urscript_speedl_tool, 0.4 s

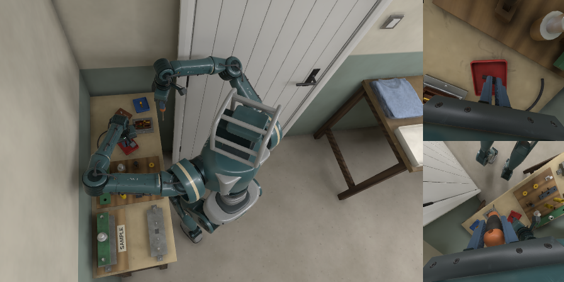R -61 1003 692, 0 100 -1, -18 -1 -98, 33. L -240 1276 615, 0 100 -1, -90 0 -44, 8. Base. Camera 1307, 13 88 46, 99 -15 0

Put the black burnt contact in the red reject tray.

speedl(in_tool([0.000, 0.000, 0.000, 0.00, 0.00, 0.00]), a=5) # right
rq_move(255) # right
speedl(in_tool([0.000, 0.000, 0.000, 0.00, 0.00, 0.00]), a=5) # left
rq_move(211) # left
set_base([0.000, 0.000, 0.000])
